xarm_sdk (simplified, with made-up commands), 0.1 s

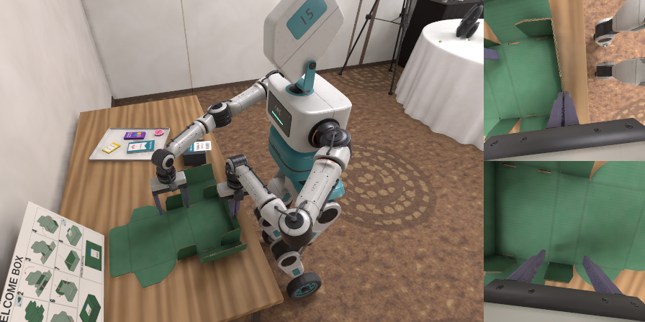R 587 27 53, 0 0 -100, 100 5 0, 95. L 369 143 64, 7 -1 -100, -100 -5 -7, 3. Base. Camera 559 839 953, -23 -73 -65, -95 31 0
right.set_servo_cartesian([587.4, 26.8, 53.4, 179.8, 0.0, 93.0])
right.set_gripper_position(632)
left.set_servo_cartesian([368.5, 142.9, 64.3, -176.2, -0.6, -87.3])
left.set_gripper_position(19)
base.move(0.0, 0.0, 0.0)

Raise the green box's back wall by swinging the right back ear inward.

right.set_servo_cartesian([587.9, 8.7, 50.4, 180.3, 0.0, 92.5])
left.set_servo_cartesian([364.6, 143.4, 53.4, -177.8, -0.5, -87.5])
left.set_gripper_position(0)
base.move(0.1, 0.1, 0.0)
